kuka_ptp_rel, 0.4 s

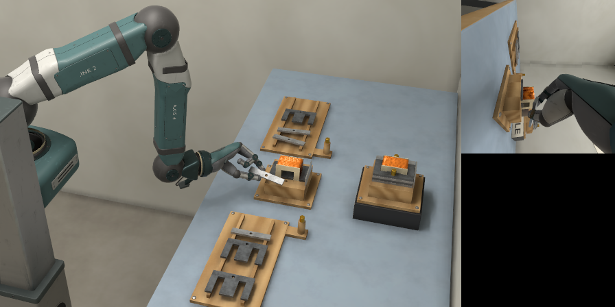R joints 53 63 122 -88 -47, 380 -453 79, 9 -86 -51, 87 -18 46, 2, tips 16 35 124, 16 59 125, 6 45 63. Torso joints 739. Base. Camera -943 -785 1082, 79 24 -57, 29 -96 0

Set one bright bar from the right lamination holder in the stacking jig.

PTP_REL {A1 -1.14, A2 -2.99, A3 -0.26, A4 9.54, A5 -8.05}
GRIP(0.0)
